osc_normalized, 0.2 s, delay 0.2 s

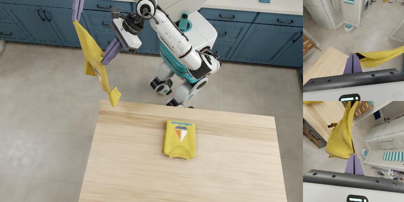R 553 -179 524, 62 37 -69, 77 -10 64, 3. L 552 88 523, 70 -10 -70, -7 -99 7, 2. Base. Camera 650 561 1155, -22 -33 -92, -83 56 0

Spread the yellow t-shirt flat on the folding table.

[0.000, 0.000, 0.000, 0.000, 0.000, 0.000, 1.00, 0.001, -0.001, 0.002, 0.001, 0.004, 0.002, 1.00, 0.000, 0.000, -0.180]
